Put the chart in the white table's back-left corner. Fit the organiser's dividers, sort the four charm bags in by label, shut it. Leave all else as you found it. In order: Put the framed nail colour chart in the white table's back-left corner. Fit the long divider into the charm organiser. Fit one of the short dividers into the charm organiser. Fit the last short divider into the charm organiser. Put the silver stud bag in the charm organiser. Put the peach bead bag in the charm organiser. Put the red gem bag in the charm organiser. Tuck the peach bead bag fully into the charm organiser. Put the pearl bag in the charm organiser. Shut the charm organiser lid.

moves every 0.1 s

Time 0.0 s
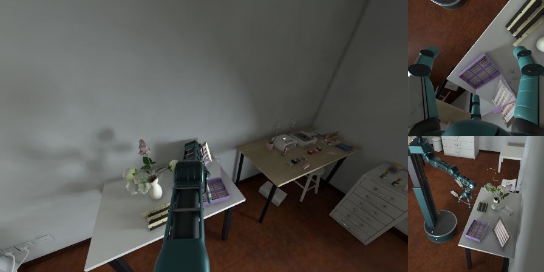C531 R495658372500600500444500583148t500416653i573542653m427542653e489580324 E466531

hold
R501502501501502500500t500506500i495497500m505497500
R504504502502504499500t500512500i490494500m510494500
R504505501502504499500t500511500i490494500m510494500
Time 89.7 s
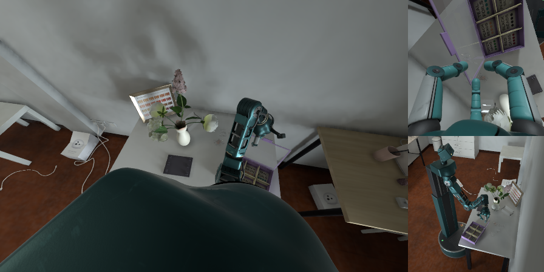C558 R562640339511599499405510470037t500473653i523513653m477514653e524633288 E538558

R518494554486473497500
R516516552484474497500
R512533545484476498500
R506548533484478500500
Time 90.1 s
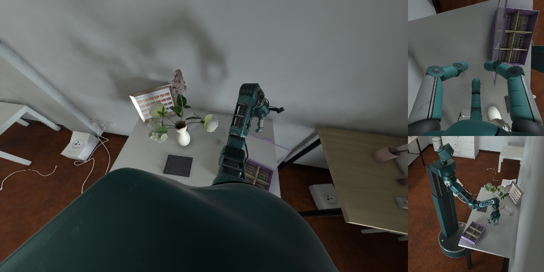C558 R568647359517596480423500436037t500473653i523513653m477514653e527622302 E538558

R500557521485481502500
R496562510487485502500
R493563502489487502500
R491561497491488502500
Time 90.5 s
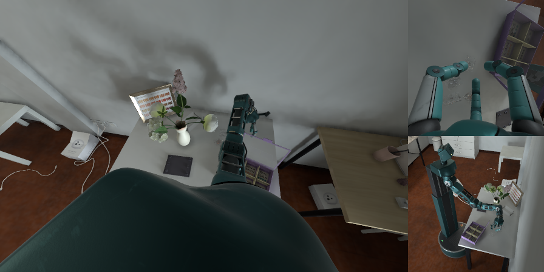C558 R566672362520591464439484423037t500473653i523513653m477514653e526619305 E538558

R490557494493489502500
R492545494496491501500
R494532495498494501500
R497516497499497501500
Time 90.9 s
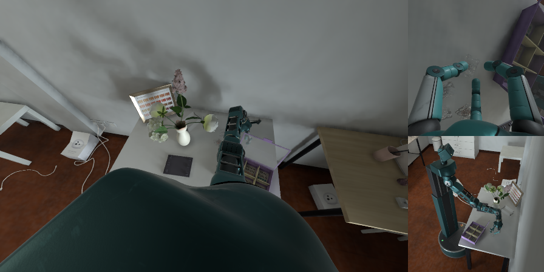C558 R563688360523589461448477418037t500473653i523513653m477514653e525619306 E538558

hold
hold
R500501500
hold
hold
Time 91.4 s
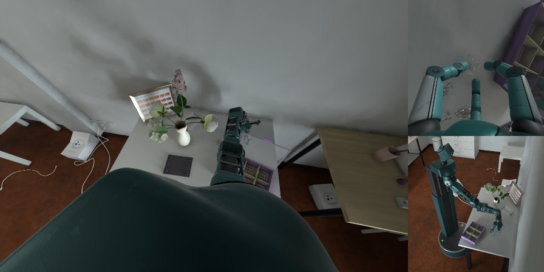C558 R563689360523589461448477418037t500473653i523513653m477514653e525619306 E538558

R501506496
R503512492
R503515492
R502515495
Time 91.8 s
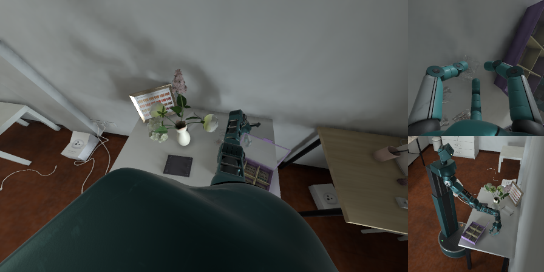C558 R564693358523589461448477418037t500473653i523513653m477514653e525620304 E538558

R501513498
R500510499
hold
R500501500
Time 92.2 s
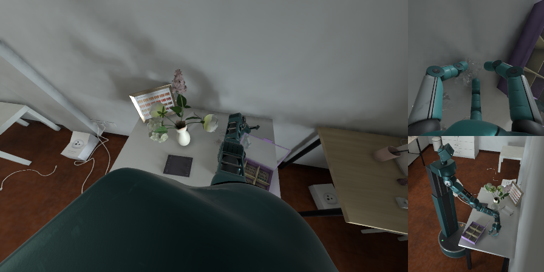C558 R564697357523589461448477418037t500473653i523513653m477513653e526619305 E538558

hold
hold
hold
R500501501t500506500i495497500m505497500
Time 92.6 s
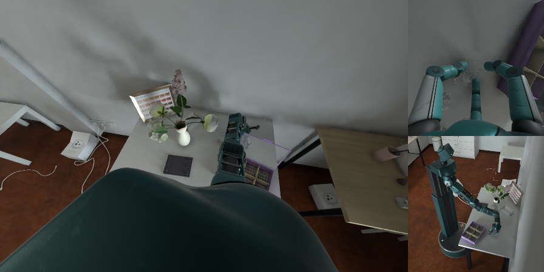C558 R564697357523589461448477418037t500474653i523513653m477513653e526619305 E538558

Rt500512500i490494500m510494500
R499501501t500512500i489494500m511494500
Rt500506499i494497499m506497499
R499500502t500505498i494496497m506496497
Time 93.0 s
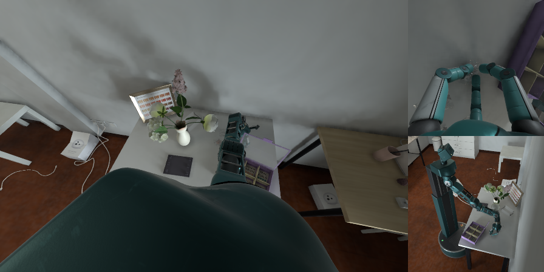C558 R564697358523589461448477418014t500485652i513508652m486508652e526618306 E538558

Rt500505498i494496497m507496497
hold
R500501501
R499501501
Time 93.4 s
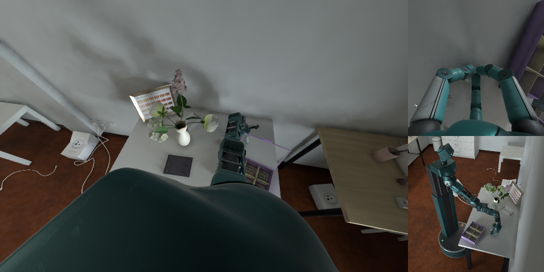C558 R564697358523589461448477418005t500488651i508505650m491505651e526617307 E538558

Rt500503499
R499501501
hold
R500500501
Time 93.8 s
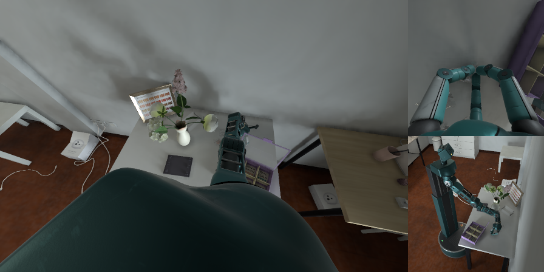C558 R563698359523589461448477418004t500488651i508505650m491505651e526616308 E538558

Ri499499500
hold
R500501500
hold
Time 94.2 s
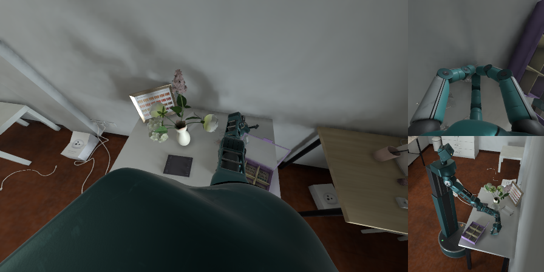C558 R563697359523589461448477418004t500489651i507504650m491505651e526616308 E538558

Rt500503499
hold
R500500500
R500496500m503498499
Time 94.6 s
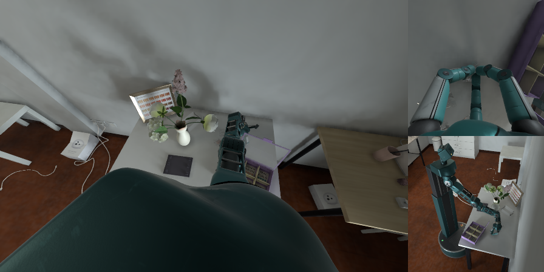C558 R563697359523589461448477418003t500489651i507504650m491505651e526616308 E538558

R500491500i499499500
R498483503
R496476507
R495477508t500502499
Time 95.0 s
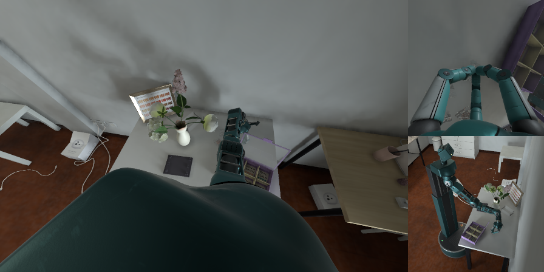C558 R562690361523589461448477417002t500490651i507504650m492505651e525618306 E538558

R495481508
R497489505
R499495502i498499499
hold
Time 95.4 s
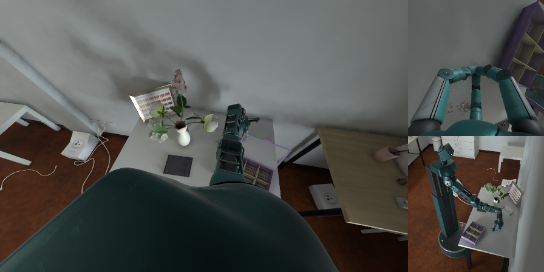C558 R561686362523589461448477418002t500490651i507504650m491505651e524618307 E538558

hold
hold
hold
hold
R507491499503502499500
